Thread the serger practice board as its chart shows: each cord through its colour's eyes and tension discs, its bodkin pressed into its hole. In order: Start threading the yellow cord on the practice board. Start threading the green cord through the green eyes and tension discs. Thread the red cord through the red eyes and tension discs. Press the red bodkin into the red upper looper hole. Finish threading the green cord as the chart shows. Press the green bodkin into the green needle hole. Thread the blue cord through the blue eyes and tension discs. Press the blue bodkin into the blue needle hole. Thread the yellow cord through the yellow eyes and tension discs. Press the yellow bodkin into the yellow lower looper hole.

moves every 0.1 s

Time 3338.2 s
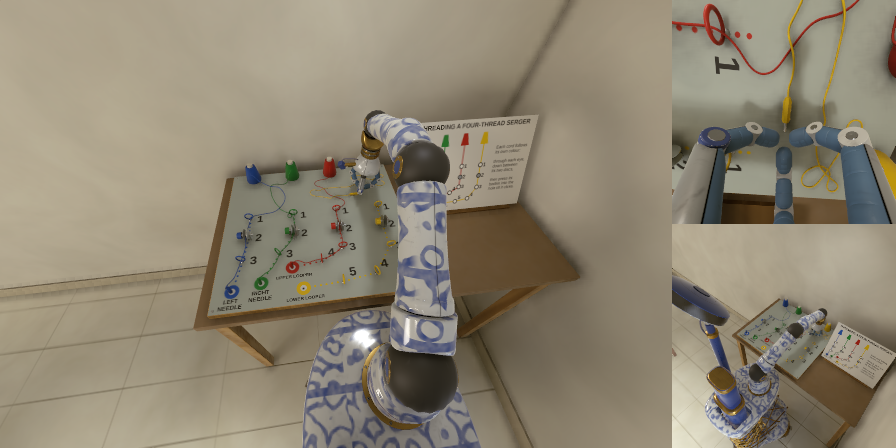C551 R525657411492600498532504595013t500486633i513507633m488507632e537572334 E494551

hold
hold
R501504500500505500500
R501508500500509500500
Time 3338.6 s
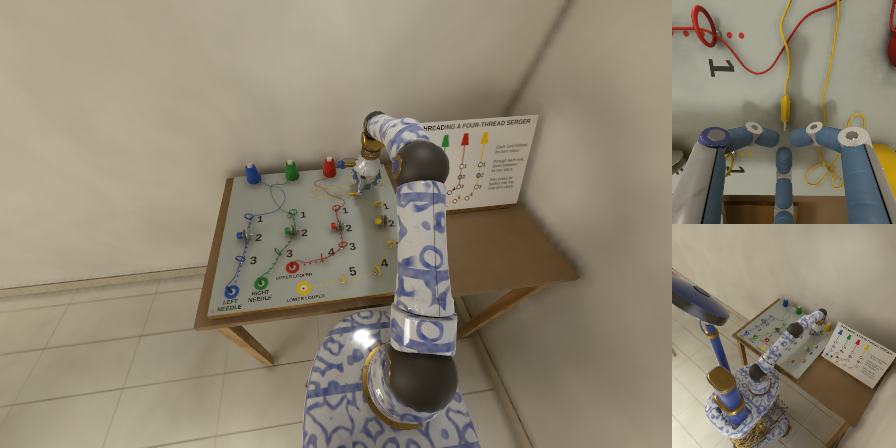C551 R525658411493600499537503593013t500486633i513507633m488507632e537572334 E494551

R501510501500507500500
R501510500500503500500
R501510500
R501509500
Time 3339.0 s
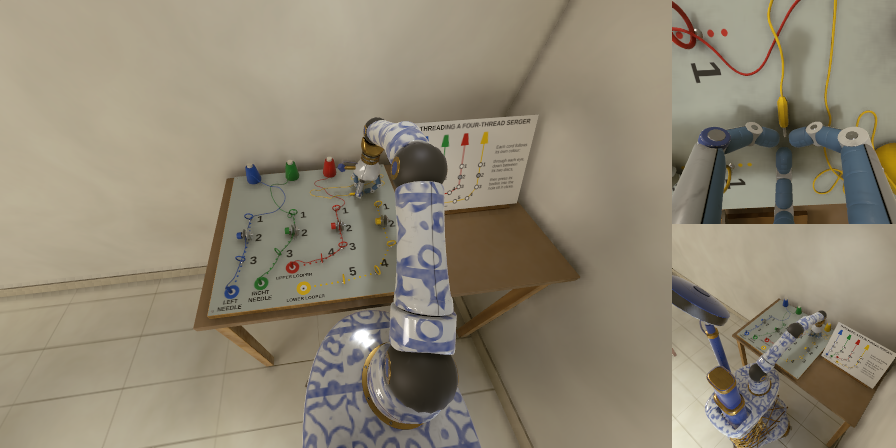C551 R525662412493600500543503590013t500486633i513507633m488507632e537573335 E494551

R501506500
R501504500
R500502500
hold
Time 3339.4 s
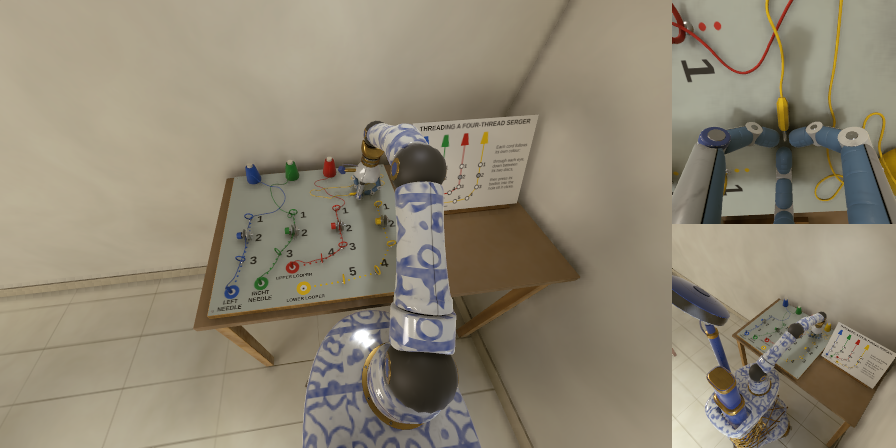C551 R525664412493600500543503590013t500486633i513507633m488507632e537574336 E494551

hold
R500501500m499500501
hold
R500501500m499501501
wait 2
R499500500500498500500m499501502
R498500500500495500500
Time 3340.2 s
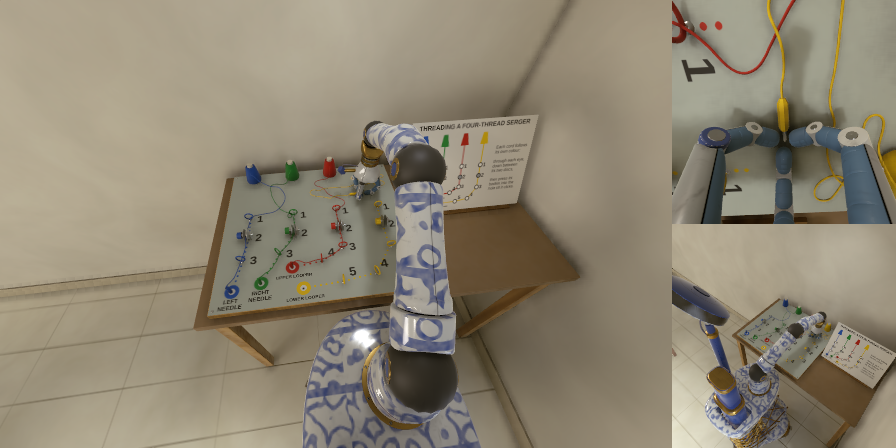C551 R525664412493600500541503591013t500486633i513507633m488507632e537574336 E494551

Rm499501502
hold
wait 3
Rt500505500i496498500m504498500
hold
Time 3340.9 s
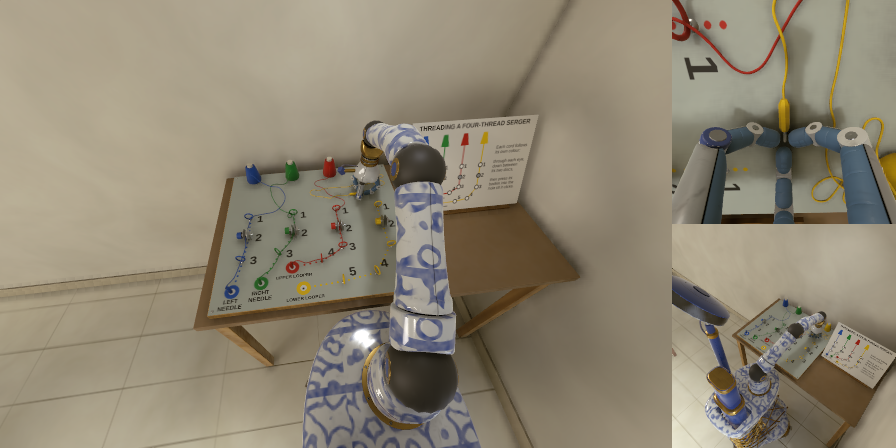C551 R525664412493600500539503592010t500488633i511507633m489506632e537574336 E494551

Rt500505500i496497500m504498500
R500501500t500505500i496497500m504498500
Rt500505500i496497500m504498501
Ri495497500
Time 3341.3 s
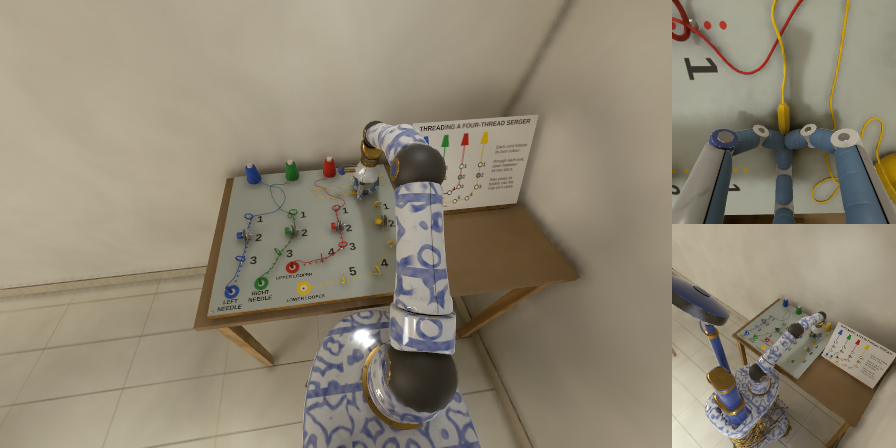C551 R525664412493600500539503592000t500493633i508505633m493504633e537574336 E494551

Rt500501499i499499499m500499500
Rt500503497i496498496m503498497
hold
Rt500504498i496497497
hold
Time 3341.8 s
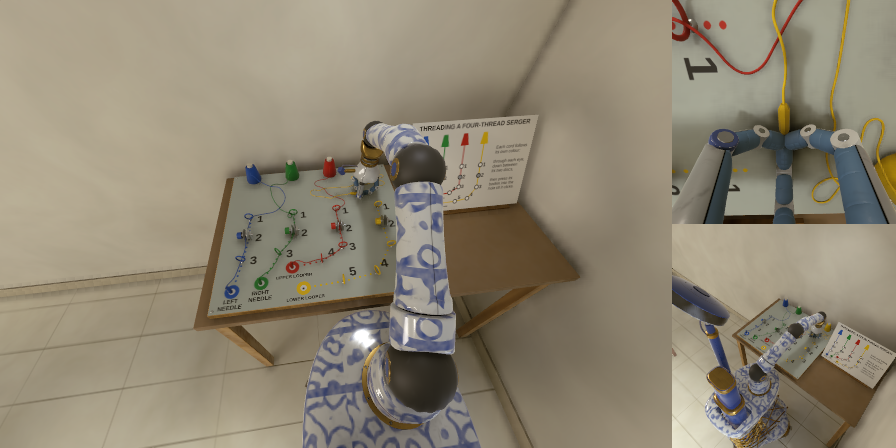C551 R525664412493600500539503592000t500493633i507505633m494504632e537574336 E494551

hold
R500498500
R500496500
R500495500
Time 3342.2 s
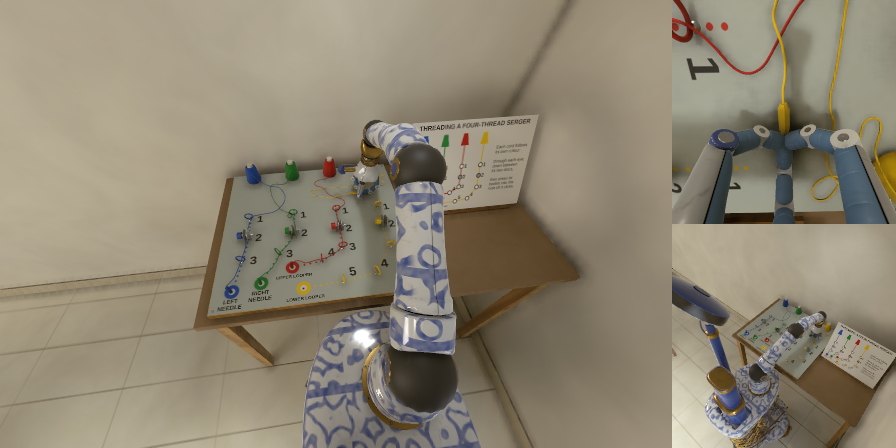C551 R525663412493600500539503592000t500493633i507505633m494504632e537574336 E494551

R500494500
R500494500
R500495500
R500497500
